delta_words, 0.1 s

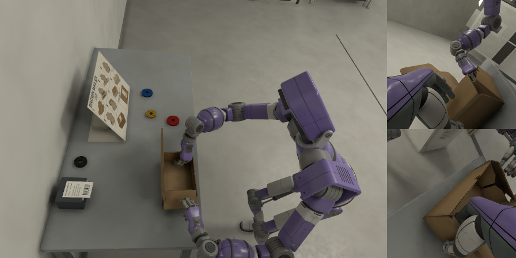R 64 1243 826, -41 89 21, 15 30 -94, 9, tips 15 33 125, 21 58 126, 4 56 126, -12 59 121. L 94 1187 530, -43 69 58, 8 67 -74, 46, tips 15 -16 125, 21 -78 125, 4 -78 126, -13 -78 121. Base. Camera 2054, 8 77 63, 99 -11 0

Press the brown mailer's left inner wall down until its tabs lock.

R right 0 close 9t500505499i500496499m500498499r500494500 L left 1 down 1 away 7 tipaway 0 close 1t500500500i500501500m500501500r500500500 B500500500
